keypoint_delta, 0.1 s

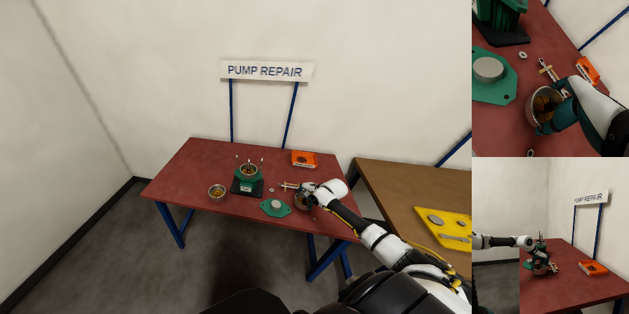R 352 681 505, 1 100 0, -17 0 98, 90, tips 15 -6 124, 24 100 126, 6 98 125, -10 42 56, -22 41 51. Base. Camera 733, 0 62 78, 100 0 0

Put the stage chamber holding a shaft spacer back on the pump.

R476453511498500514503499485t502553496i498477503m500474498r500500500l500500500 B500500500
